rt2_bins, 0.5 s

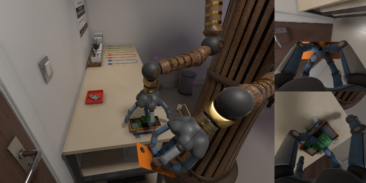R 504 -71 856, 0 0 -100, 35 94 -1, 37, tips 0 -28 163, 115 0 177, 0 28 164, -115 0 177. L 634 188 963, 58 -26 -77, -77 -48 -42, 28, tips 0 23 173, 20 1 172, 2 -24 174, -26 4 174. Base. Camera 837 400 1415, -41 -72 -56, -87 49 1

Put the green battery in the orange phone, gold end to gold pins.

0 129 127 127 128 128 128 226 128 128 128 128 128 128 128 128 128 128 128 128 128 128 128 128 128 128 239 128 128 128 128 128 128 128 128 128 128 128 128 128 128 128
